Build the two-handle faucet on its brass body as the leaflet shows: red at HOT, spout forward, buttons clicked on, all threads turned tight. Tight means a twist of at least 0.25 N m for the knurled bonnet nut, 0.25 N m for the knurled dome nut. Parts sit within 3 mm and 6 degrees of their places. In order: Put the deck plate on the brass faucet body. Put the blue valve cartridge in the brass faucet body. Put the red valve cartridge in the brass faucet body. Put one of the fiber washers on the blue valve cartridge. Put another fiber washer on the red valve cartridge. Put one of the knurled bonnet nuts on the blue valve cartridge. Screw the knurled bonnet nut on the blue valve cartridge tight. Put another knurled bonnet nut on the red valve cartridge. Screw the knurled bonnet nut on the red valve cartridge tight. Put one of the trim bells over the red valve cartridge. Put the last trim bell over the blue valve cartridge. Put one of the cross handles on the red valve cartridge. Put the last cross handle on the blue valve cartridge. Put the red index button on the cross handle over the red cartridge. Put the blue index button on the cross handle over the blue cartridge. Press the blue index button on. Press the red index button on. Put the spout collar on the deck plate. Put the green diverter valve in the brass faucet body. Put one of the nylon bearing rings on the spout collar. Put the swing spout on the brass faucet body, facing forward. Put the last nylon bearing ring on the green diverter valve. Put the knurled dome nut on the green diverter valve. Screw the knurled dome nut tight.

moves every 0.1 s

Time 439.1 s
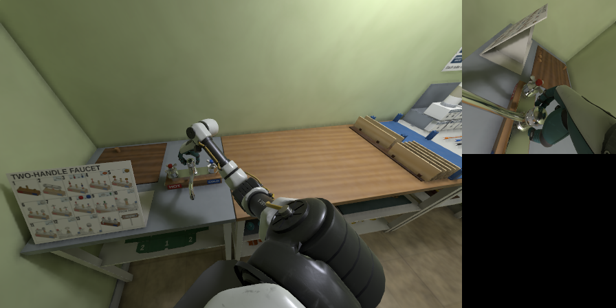C542 R450637385501600501400501501044t515517624i524576625m506576625r490541566l478539559e515614323 E452542

R500498499499450501500t500505500i500496500m500495500l501500500
R500498499499454500500
R500497499499463500500t500505500i500496500m500495500
R500497498500474500500t500504500i500496500m500495500
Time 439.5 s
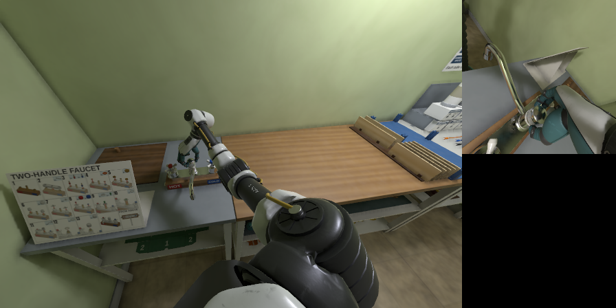C542 R450637385500600500418500442035t515522624i524572625m506571625r490541566l479539559e503600331 E452542

R501497498500490500500t500504500i500496500
R501498498500506500500t501505499i499498500m500498499
R501498498501522500500t501515496i499495499m500495498r500500498l500500498
R501498498501535500500t502523493i498491497m500491496r500500497
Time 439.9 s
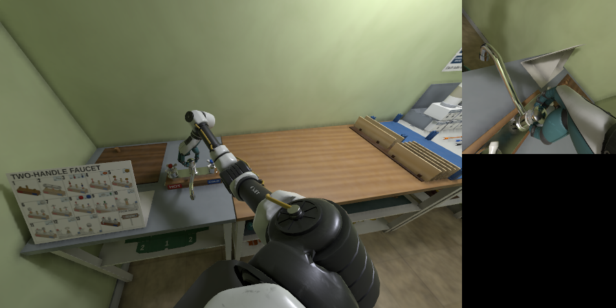C542 R451637385501600500410501457031t515524624i524571625m506569625r490541565l479539558e505601331 E452542

R501498498500544500500t502518495i499492498m500492497l501500497
R500498498500549500500i499490498m500490497r500500497
R499497498500552500500t502519495i499489498m500489497r500500497l501500498
R499497498500552500500l500500498
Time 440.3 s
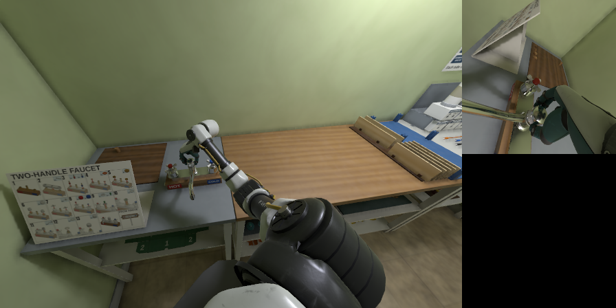C542 R450637385501600499405501530030t515525624i524570625m506569625r491540561l480539556e516615321 E452542

R499498499500553500500t502521494m500489496r499500497l500500498
R499498499501553500500l500500498
R499497499501554500500t503519495i498492498m499491497r500501497l500501498
R499497499500553500500t503517495i498493498m499492497l500501498
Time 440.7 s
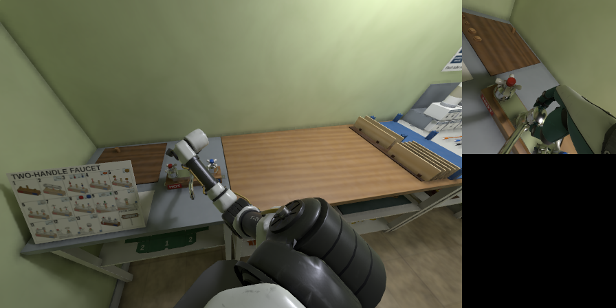C542 R450637385499600500455500589030t514524624i524569625m506569625r490541558l479540553e507624308 E452542

R499498499500553499500t503516496r500501498
R499497500500553499500t502515497i499494499m500493498r499501498l500501499
R499497499500554499500l500501499
R499497499500553499500t502517496r500501499
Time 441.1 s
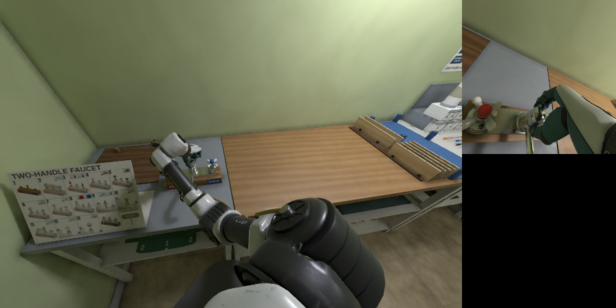C542 R451637385499600500533501594030t514524624i524569625m506568625r490542556l478541551e490620303 E452542

R499497499500551499500m500494498r500502499l500501499
R499497500500546499500t503514497i499495499r500501500
R500497500500538499500t502507499i500498499m500497499
R500497499499526499500t501500500i500501500m500500499r500499500l500499501
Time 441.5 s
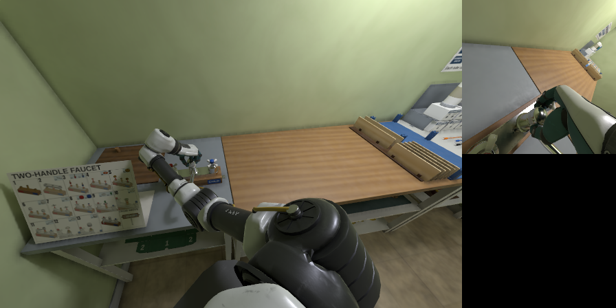C542 R451637386500600501582500558031t512523624i524569625m506569625r490543556l478542551e479608308 E452542

R500497499499515499500t501498500i500503500m500502500r500499500
Rt501496500i500505500m500504500
Rt502494500i500506500m500507500r500499502l501499502
Rr500499504l501498503
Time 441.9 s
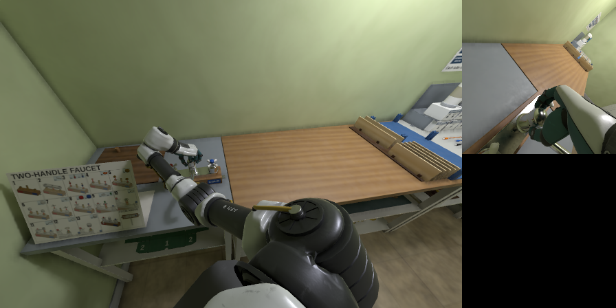C542 R451637385500600500586500550042t514518624i524575625m506574625r490541557l478540552e477604310 E452542

R500498498500500500500t501498500l501499505
R500498498r500499506
R500498498500499500500l501499503
R500499498500492500500r500500504l501499503
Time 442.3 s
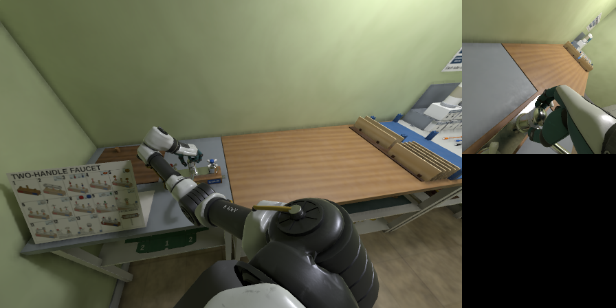C542 R451637385500600500585500552044t514517624i524576625m506577625r490540564l479539557e477605310 E452542

R500499498500483500500r500500502l500500502
R500499498500471500500r500500502
R500498499500461500500l500500501
R501498499500454500500
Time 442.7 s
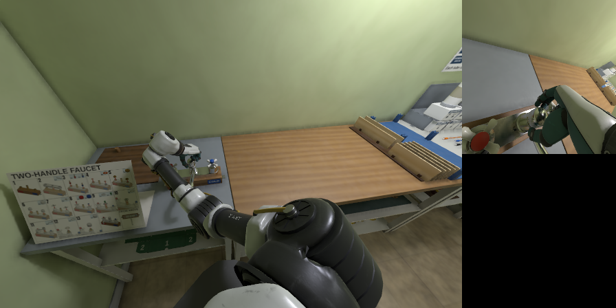C542 R451637386500600500551500586044t514517624i524576625m506577625r490540566l479539559e483614305 E452542

R501498498500449500500
R501499498500447500500
R500498499500448500500
R500498499500447500500
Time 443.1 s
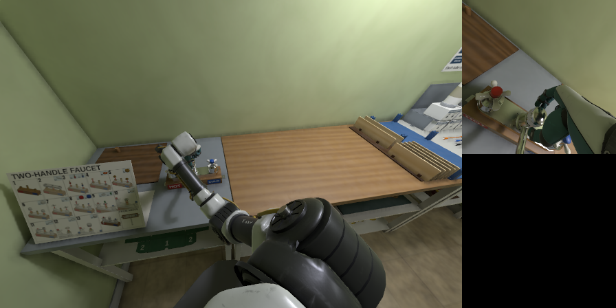C542 R451637386501600500474501597044t514517624i524576625m506577625r490540566l479539560e498623304 E452542

R499498499500447500500
R500499499500448501500
R500498498499447501500
R500498498499447500500
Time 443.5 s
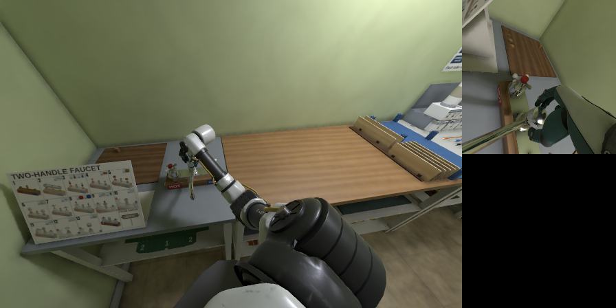C542 R450637385501600500413501549044t514517624i524576625m506577625r490540566l479539560e514621315 E452542

R500498499499448500500
R500498499499448500500
R501498500499448501500t501505500i500495500m500496500
R501498499499452501500
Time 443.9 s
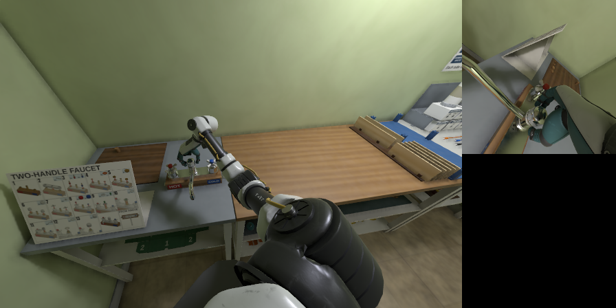C542 R450638385500600500404500473040t515519624i524573625m506575625r490540566l479539560e512609327 E452542

R500497499500458500500t500505500m500496500
R500497498500468500500t500504500i500496500m500496500
R500497498500481500500t500504500i500501500m500496500
R501497498500498500500t500499500i499500500m500499500
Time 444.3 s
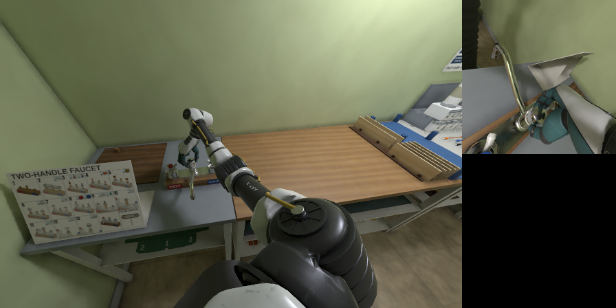C542 R450637385500600500421500438033t516523625i524572625m506570625r490540566l479539560e501597332 E452542

R501498498500514500500t500511498i499494499m500496499r500500499l500501499
R501498498500529500500t501522494i499488498m500492497r500500497l501500497
R501498498500540500500t501514497i500493499m500495499
R500498498500547500500t503513497i499492498m500495498r500500497l501500497
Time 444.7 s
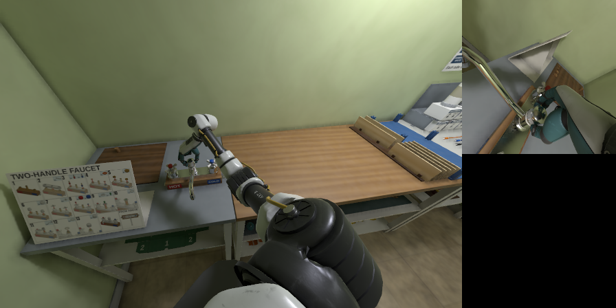C542 R450637385500600499402500481029t513526624i524570625m506570625r490540563l479539557e511607328 E452542

R500498498501551500500t504513497m500494498r500500497l501500497
R499498498501553500500t505516496i498489498m500492498r500500497
R499498498500553500500t504515496i499490498m500493498r500500497l500500498
R499498498500552500500t505516496r500500497l500500498
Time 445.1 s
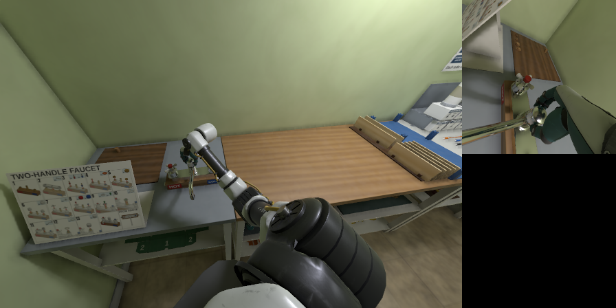C542 R450637385500600499418500557029t514525624i524570625m506568625r491540560l479539554e515619317 E452542

R499498498500553500500
R499498498500553500500t505515496i498491498r500501498l500501498
R498498499500553499500t505514497i498492498m500495499
R498498499500553499500t505513497m500496499
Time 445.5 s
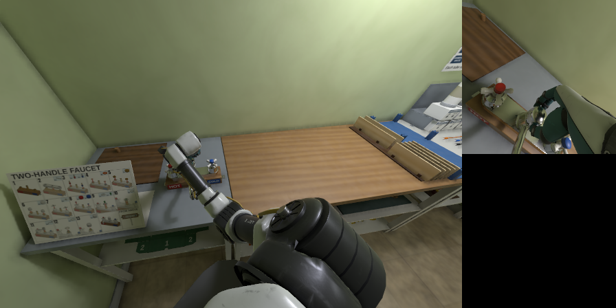C542 R451637385499600499483501599029t514524624i524569625m506568625r491540557l479540552e500624305 E452542

R498498499500553499500t505513497i499493498m500497499r499501499l500501499
R498498499500553499500t505512498i499494499
R498498499500552499500m500498499r499501499
R498497500500548499500r500502499l500501500
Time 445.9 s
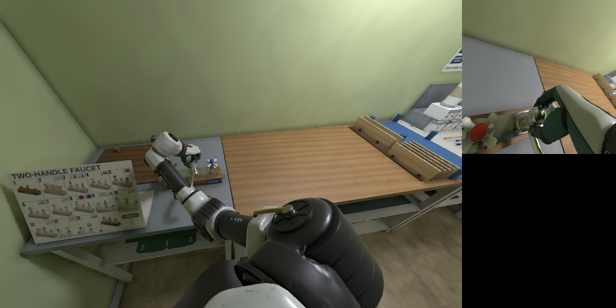C542 R451637386499600500558501582030t514524624i524569625m506568625r490541556l478541551e485616304 E452542

R498497500500543499500t504508498i499496499r500501500
R499497500500532499500t501503500i500499500m500499500r500499500
R499497500499519499500t500499500i500502500m500501500l500499500
R500498499499502499500t501497500i500504500m500503500
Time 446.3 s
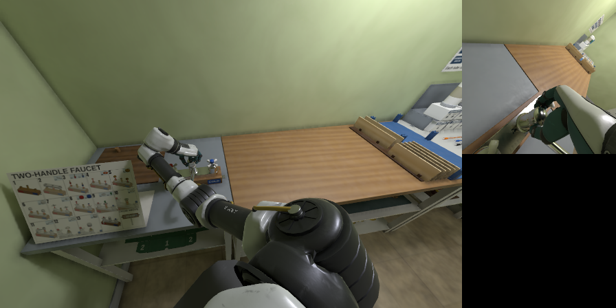C542 R451637386500600500585500553033t513522625i524570625m506569625r490541556l478541551e477606309 E452542

R500498499499486500500t501495500i500506500m500505500r500500501
R500498498499472500500t502494500i500506500m501507500r500500504l501499504
R500498498500461500500t501496500r500499503l501499503
R500499497500453500500t501499500r500499506l501499506
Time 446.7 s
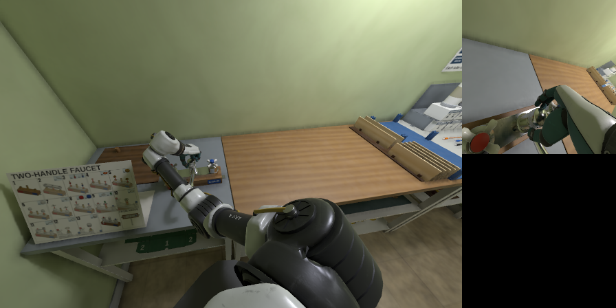C542 R451637386500600499551501586045t515516625i524576625m506576625r490540560l478540554e483614305 E452542

R500498498500449500500
R501498499500448500500
R500498499500447500500r500500502l500500502
R500498499500447500500r500500502l500500502
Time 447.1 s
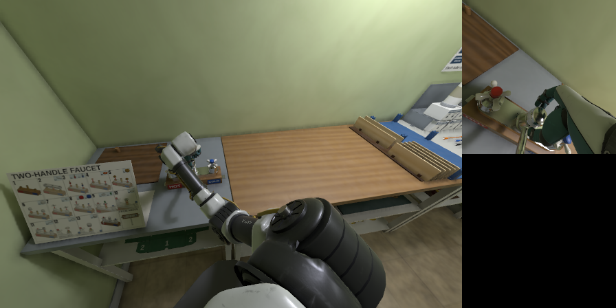C542 R451637386500600499485501599045t515517625i524577625m507577625r490540564l479539558e498623304 E452542

R500498498500447500500
R500498498500447501500
R500498498500448501500
R500498499499448500500
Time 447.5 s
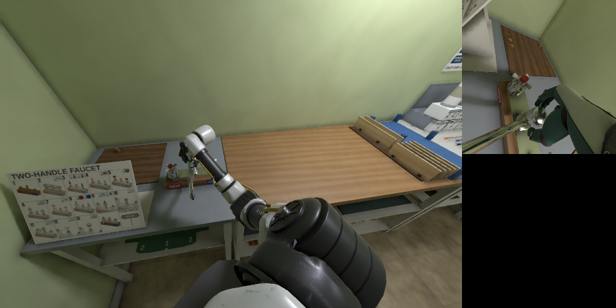C542 R450637385501600501418500557045t515517625i524577625m507577625r490540565l478539560e514621314 E452542

R500498499499447500500
R500498499499448501500
R500498499499448501500t500506500i500495500m500496501
R500497499499451500500
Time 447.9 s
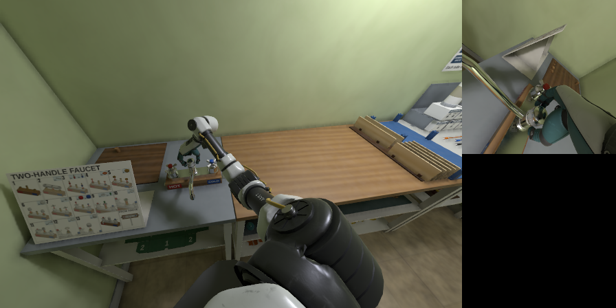C542 R450638385500600500404500473040t515520625i524574626m507575625r490540565l478539560e512609327 E452542

R500497499499458500500i500495500m500495500
R500497498500469500500t500505500i500495500m500494500
R500497498500479500500t500505499i500497499m500497499
R501498498500490500500t501515497i499493499m500493498r500501498l500500498
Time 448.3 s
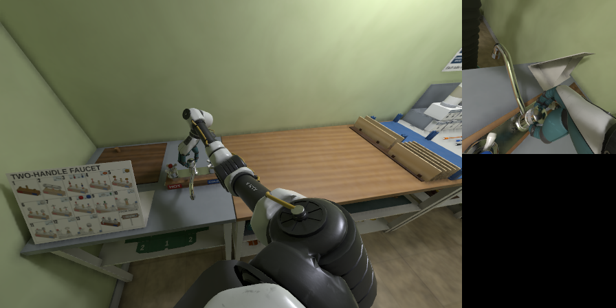C542 R450637385500600499423500436031t515524625i524571625m506570625r490540565l478539560e501597332 E452542

R501498498500497500500t502523493i499488497m499490496r500500497l501500497
Rt501521494m499491497
Ri499488497m500491497r500500497l501501497
R501497498501502500500t501516496i499490498m500493498r500500497
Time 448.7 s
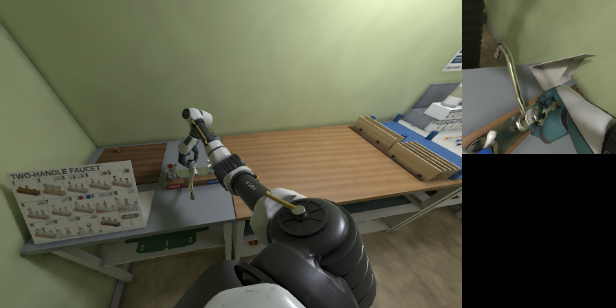C542 R450638385500600499423500436028t515526624i524570625m506568625r490540562l479540556e500596332 E452542

R501497498501508500500t501514496i499491498m500494498l500500498
R501498498500517500500t501512497i499492498r500500497l500500498
R500498498500529500500t502511498i498493499m500495499l500500498
R500498498500539500500t503510498m500496499r500501497l500501498
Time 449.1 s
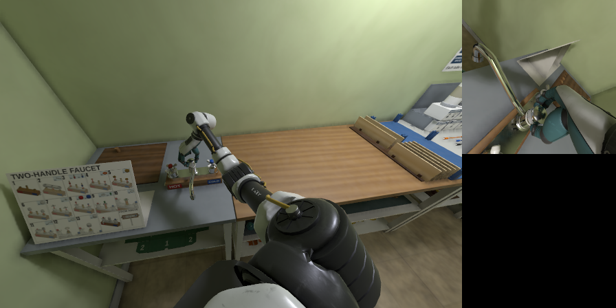C542 R451638385500600500406500465029t513525624i524570626m506568625r490540559l479540553e507603330 E452542

R500498498500546500500t503509498m500497499l500501498
R500498498500551500500t504509498i499495499m500497499
R500498498500553500500t503507499m500498500r499502499l500501499
R499498498500553500500t503506499i499496499
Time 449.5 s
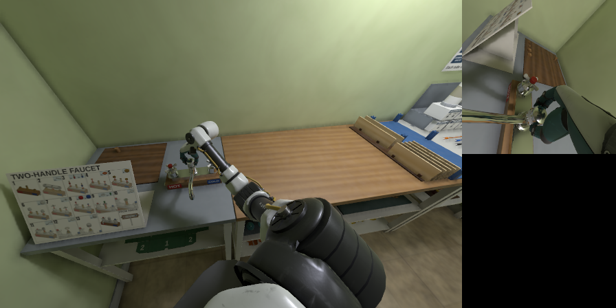C542 R450638385500600499408500539030t514525624i524570626m506569625r490542557l478541552e517617320 E452542

R499498498500553500500m500498500r500501501l500500501
R499498498500553500500t503506499
R499498498500553499500t503506499m500499499r500500502
R499498499500553499500l501499501
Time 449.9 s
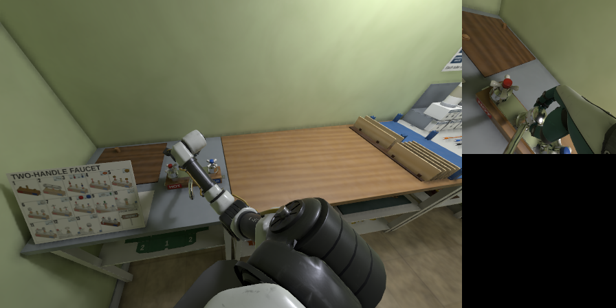C542 R451638385499600499464500593030t514524625i524569626m506568625r490542558l478541553e505624307 E452542

R499498499500553499500t503505499r500500502l501499501
R498498499500553499500t504507499
R498498499500552498500t504509498r500499500
R498498499500553499500t504511498i500496499m500498500r500500498l500501499
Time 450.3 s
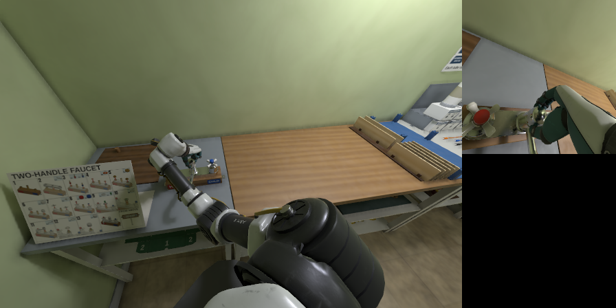C542 R451638386499600500541500591030t514523624i523569625m506568625r490541559l479540553e488619303 E452542

R498497499500549499500
R499497500500543499500t504508499i500497500
R499497500499532499500t502502500i500499500m500500499r500500501l500499501
R499497500499520500500t501499500i500502500m500502500l500499501
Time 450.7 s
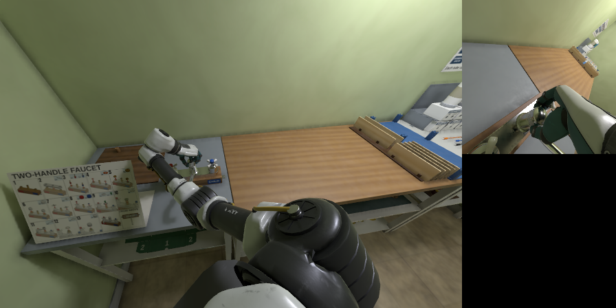C542 R451638386500600500583500555031t512522625i524568626m506568625r490542558l478540553e478607309 E452542

R500498499500502500500t501497500i500504500m500504500
R500498498499486499500t502495500i500506500m500505500r500500501
R500498498499472499500t503495500i500506500m500506500r500499503l500500502
R500498498500461500500t502497500r500498503l500500503
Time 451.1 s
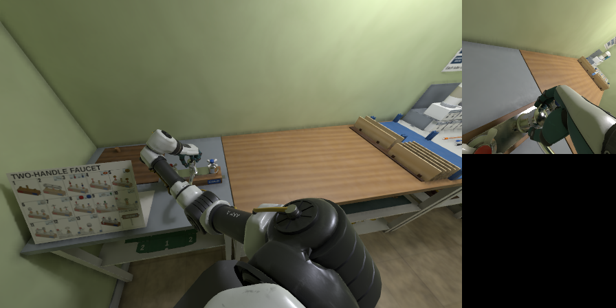C542 R451638386500600500565500576043t514517625i524575625m506574625r490541561l478540554e481611306 E452542

R500499497500453500500r500498504l500500503
R500498498500449500500r500499503l500500503
R500498499500447500500t500501500
R500498499500447500500r500500502
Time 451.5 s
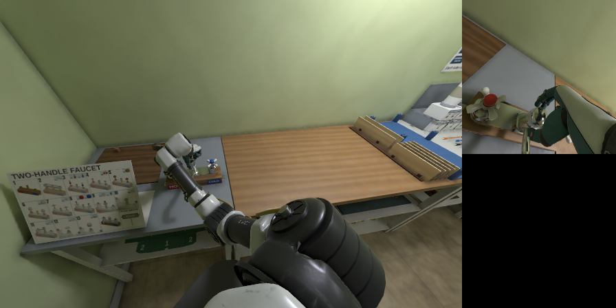C542 R451638386500600500494500600044t515517625i524576625m506576625r490540564l478540558e494622303 E452542

R500498499500448500500r500501502l501499502
R500498499500447500500
R500498498499447500500
R500498498499447500500
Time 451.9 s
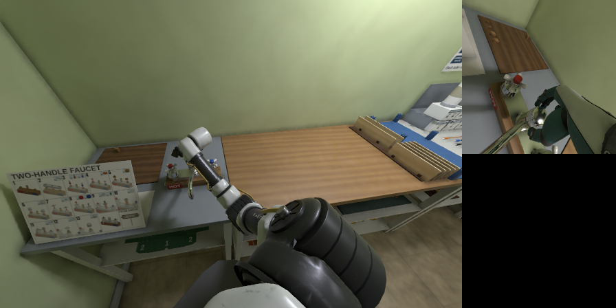C542 R450638385501600500424501565043t515517625i524576625m506576625r490540566l479539560e510623311 E452542

R500498499499447501500
R500498499499447501500
R500498499499447501500
R500497499499448500500t500506500i500495500m500496501
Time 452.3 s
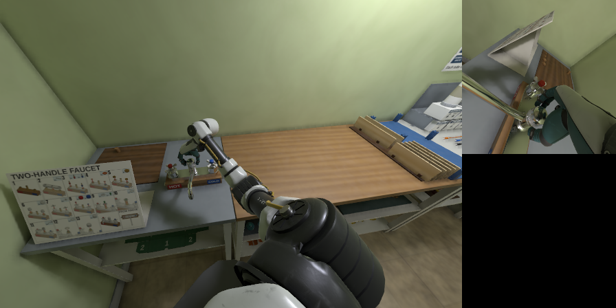C542 R450638385501600500400501491043t515518625i524576625m506576625r490540566l479539560e515613324 E452542

R500497499499451500500
R500497499499458500500i500495500m500495500
R500497498500469500500t500501500i500498500
R500497498500482500500t501512497i499494499m500494498r500500498l500500499
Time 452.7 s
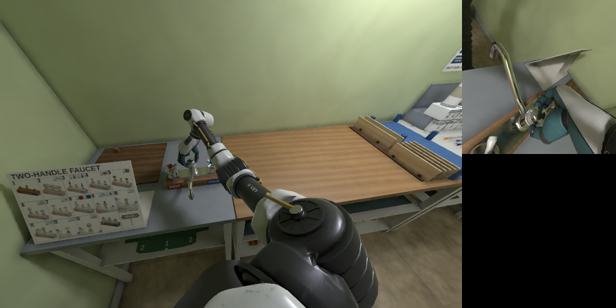C542 R450638385500600500420500440033t515523625i524571626m506570625r490540566l479539560e502599331 E452542

R501498498500498500500t502524493i499489497m500490496r500500497l500500497
R501498498500514500500t502527491i498486496m500489496l501500497
R501498498500529500500t502523493i499488497m500491497r500500497
R501497498501540500500t504522494i498488497r500500497l501501498
